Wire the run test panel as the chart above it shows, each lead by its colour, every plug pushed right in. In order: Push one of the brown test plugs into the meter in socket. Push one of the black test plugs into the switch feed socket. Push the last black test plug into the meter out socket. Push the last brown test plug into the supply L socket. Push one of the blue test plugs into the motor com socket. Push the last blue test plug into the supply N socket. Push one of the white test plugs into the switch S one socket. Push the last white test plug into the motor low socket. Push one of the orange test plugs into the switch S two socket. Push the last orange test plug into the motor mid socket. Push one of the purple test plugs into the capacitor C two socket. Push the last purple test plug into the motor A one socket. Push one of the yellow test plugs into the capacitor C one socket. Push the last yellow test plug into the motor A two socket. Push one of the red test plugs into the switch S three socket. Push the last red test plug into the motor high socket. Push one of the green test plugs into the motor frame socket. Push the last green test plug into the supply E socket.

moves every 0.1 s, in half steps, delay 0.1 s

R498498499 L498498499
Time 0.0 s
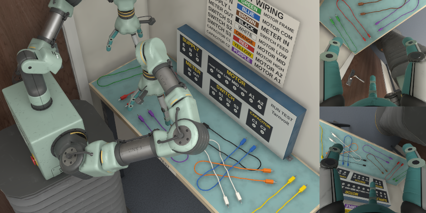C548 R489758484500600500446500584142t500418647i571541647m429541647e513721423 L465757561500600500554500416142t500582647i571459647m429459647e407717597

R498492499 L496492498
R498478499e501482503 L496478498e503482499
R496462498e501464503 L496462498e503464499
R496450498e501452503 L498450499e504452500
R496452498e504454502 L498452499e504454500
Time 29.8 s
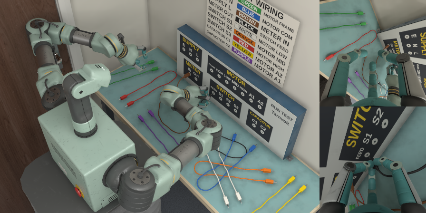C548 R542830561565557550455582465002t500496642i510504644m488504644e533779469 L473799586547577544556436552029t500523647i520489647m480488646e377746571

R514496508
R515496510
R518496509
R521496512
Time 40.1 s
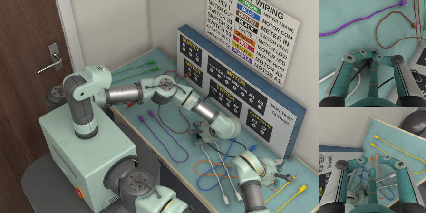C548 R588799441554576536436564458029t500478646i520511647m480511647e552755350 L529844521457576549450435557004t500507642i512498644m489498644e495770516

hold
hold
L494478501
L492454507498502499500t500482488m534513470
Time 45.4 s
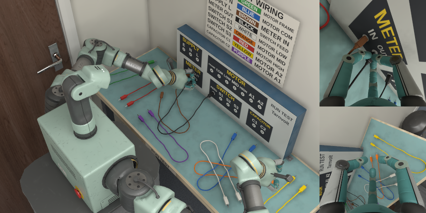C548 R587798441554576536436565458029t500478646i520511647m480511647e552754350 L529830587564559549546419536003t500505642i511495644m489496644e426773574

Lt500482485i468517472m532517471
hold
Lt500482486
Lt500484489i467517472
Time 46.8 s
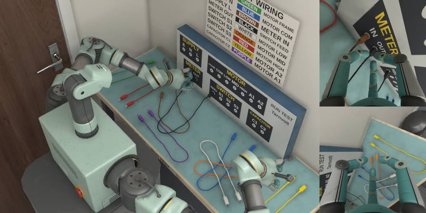C548 R588798441554576536436564458029t500478646i520511647m480511647e552754349 L520824581560559554543419540023t500517644i519490646m482491646e423768576

L376454425495428506500t500504501e569426496
L379496437495426506500e580460486
L386544453496424505500e579504481
L411582473498436503500e570536476
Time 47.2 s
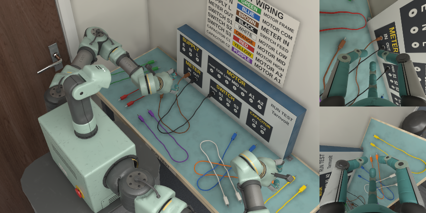C548 R588799441554577536436564458029t500478646i520511647m480511647e552754349 L501819570535563569527422556029t500523646i519489647m480489646e432760575

L443600491498454503500
L470584502499472502500
L485556503
hold
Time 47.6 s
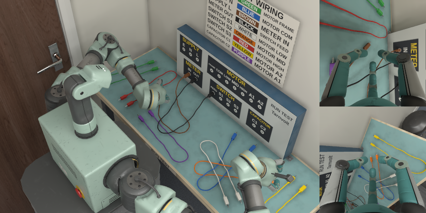C548 R588799441554577536436564458029t500478646i520511647m480511647e552754349 L492833569516564575513423563029t500523646i519489647m480489646e438768572

hold
hold
hold
L499500504
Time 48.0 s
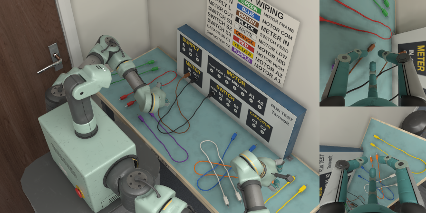C548 R588799441554576536436564458029t500478646i520511647m480511647e552754349 L491835569515564575512423563029t500523646i519489647m480489646e438769572

L501506518
L501514537499502502500
L503524548
L502532552
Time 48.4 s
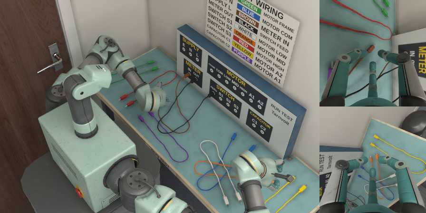C548 R588799441554577536436564458029t500478646i520511647m480511647e552754349 L492837573515564575513423563029t500523646i519489647m480489646e436770572

L502538540
L500538528
L499528514
L498516506t500497501i496502500m504502500
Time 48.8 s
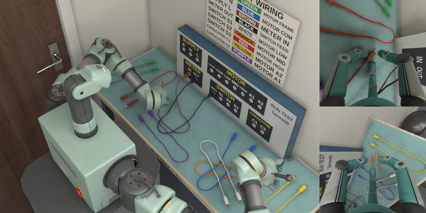C548 R588799441554577536436564458029t500478646i520511647m480511647e552754349 L492843579515565575514424563029t500523646i519489647m480489646e433773572

L497508500t500490501
Lt500493500i496501500m504501500
L497504500t500494499i495501500m504501500
L497504500i496501500m504500500
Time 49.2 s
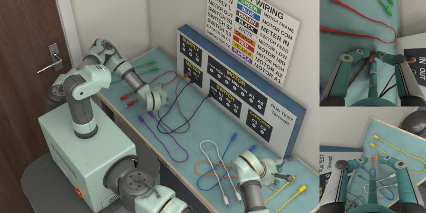C548 R588799441554576536436564458029t500478646i520511647m480511647e552754349 L492844579516564575514424563016t500515646i515493646m484493646e433773572

Lt500498500i496501500m504500500
Lt500497499i496500499m504500499
Lt500490495i487505493m512505493
Lt500482489i477511483m523511484
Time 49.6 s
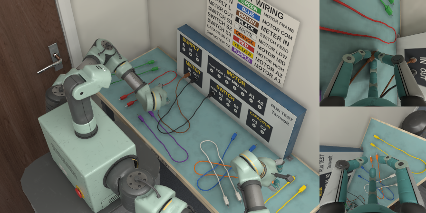C548 R588799441554576536436564458029t500478646i520511647m480511647e552754349 L492845579516564575514424563009t500510645i512495646m487495645e433774572

Lt500475482i467517471m533516472
Li466517470m534516471
Lt500479485i467516471
Lt500481486i467515471
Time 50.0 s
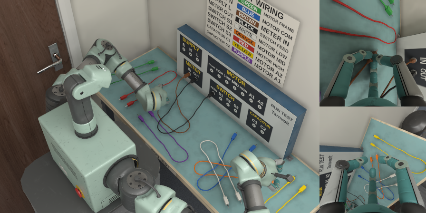C548 R588799441554576536436564458029t500478646i520511647m480511647e552754349 L492844579516564575514423563003t500505642i511497644m488497644e433774572

Lt500481487
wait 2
L497476498
L500448497500504500500
L505408494501516498500
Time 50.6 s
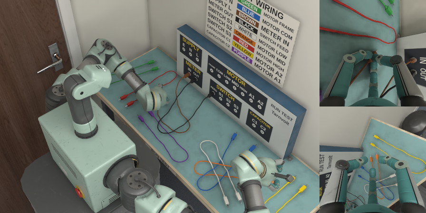C548 R588799441554577536436564458029t500478646i520511647m480511647e552754349 L492842579516564575514424563002t500505641i511497644m488497644e433772573

L511378489503532500500t500482488i466514471m534514471
L522356485504548498500
L535348479507562498500
L552350480508570496500
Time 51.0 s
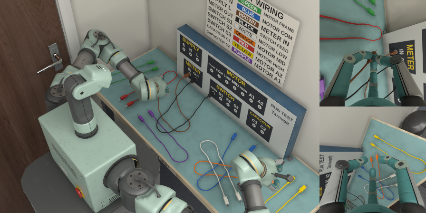C548 R588799441554576536436564458029t500478646i520511647m480511647e552754349 L496822577532563571526422557002t500504642i511497644m488497644e425761576

L569360483508574493500
L591384501508570493500e455434505
L609412520508560493500t500483488i466514470m535514470
L607446536505542494500
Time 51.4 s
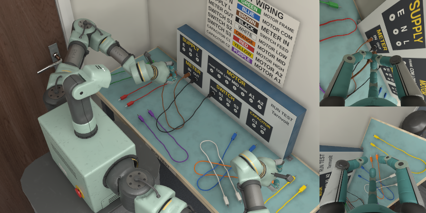C548 R588798441554576536436564458029t500478646i520511647m480511647e552754349 L510803576557559556543420541002t500504642i511497644m488497644e418750577

L590474544502524497500
L560492534
L531496522
L511498509t500484489i465513470m535514469
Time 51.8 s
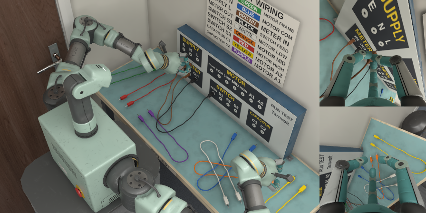C548 R588799441553577536436564458029t500478646i520511647m480511647e552754349 L522800581564558551546419536002t500504642i511497644m489496644e421748577

hold
hold
hold
hold
Li465513469m536513468
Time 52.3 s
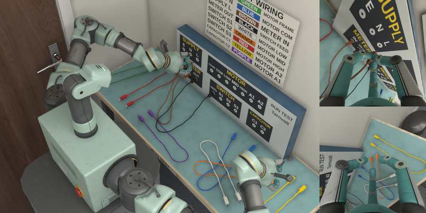C548 R588799441554576536436564458029t500478646i520511647m480511647e552754349 L522800581564558550546419536002t500504642i511497644m488496644e421748577

L499498502
L502498507501500498500
L507496513502500497500t500485490i464513469
L512496514
L513498513
